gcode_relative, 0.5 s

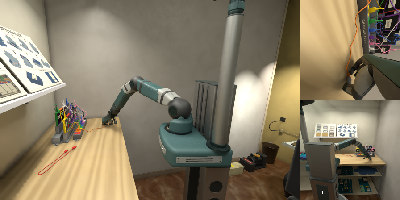R 539 -580 2, -13 -66 -74, 99 -6 -12, 2, tips 18 34 106, 18 58 107, 6 44 71. Base. Camera 251 696 501, -6 -98 -20, -100 6 3

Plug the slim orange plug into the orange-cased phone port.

G91 G1 X0.0 Y0.0 Z0.0 A0.0 B0.0 C0.0 S0.0
M100 (middle) 0.1 0.2 -4.7
